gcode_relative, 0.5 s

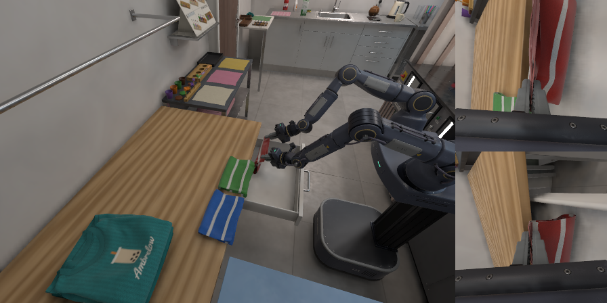R 716 -90 840, 83 0 -56, -56 0 -83, 4. L 710 81 838, 78 -36 -52, -56 0 -83, 4. Base. Camera 669 901 1650, 21 -69 -69, -96 -29 0

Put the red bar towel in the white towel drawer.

T1 G91 G1 X-19.1 Y-2.2 Z-29.0 A0.3 B5.7 C-0.4 S0.1
T2 G91 G1 X-19.8 Y-2.0 Z-29.3 A-0.1 B5.6 C0.0 S0.0
